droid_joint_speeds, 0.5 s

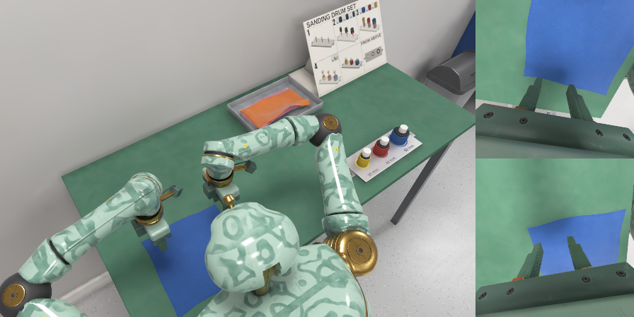R joints 133 32 -92 114 -105 112 -43, 467 -100 105, 0 0 -100, -100 1 0, 44. L joints 125 31 -83 113 150 -122 36, 469 96 106, 0 0 -100, -100 1 0, 44. Torso joints 132. Base. Camera -17 180 958, 53 -37 -76, -57 -83 0

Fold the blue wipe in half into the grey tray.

[-0.23, -0.01, 0.00, 0.39, -0.14, -0.18, 0.54, 0.60, -0.23, 0.11, -0.04, 0.41, -0.30, 0.18, 0.09, 0.60, 0.000, 0.000, 0.000, 0.000]
